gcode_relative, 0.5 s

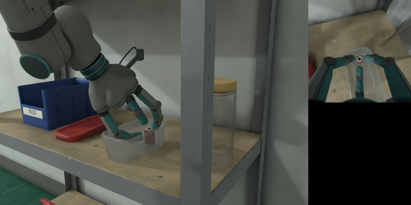R 683 175 57, 58 -20 -79, -64 -71 -29, 35, tips 0 -27 179, 24 13 179, -23 14 179. Camera 184 -218 265, 79 57 -23, 58 -81 -2

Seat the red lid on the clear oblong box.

G91 G1 X-0.4 Y1.3 Z50.4 A0.0 B0.0 C0.0 S38.1
M100 (thumb) 0.0 -2.4 0.0
M100 (index) 2.4 1.2 -0.1
M100 (middle) -1.9 0.8 -0.1
